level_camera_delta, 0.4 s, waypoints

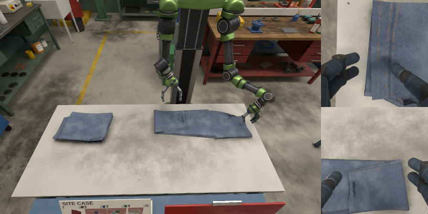R 87 813 760, 2 81 -59, -100 0 -3, 99, tips 0 -59 146, 12 57 147, -12 58 147. L 709 1042 746, -1 98 -21, -100 -1 -2, 46, tips 0 32 145, 12 -30 147, -12 -31 147. Base. Camera 1114, 1 76 65, 100 -1 0

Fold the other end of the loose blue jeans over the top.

R500500500500500500501t500501500i500500500m500500500 L497552495522500507501t500500500i500499500m500499500 B500500500
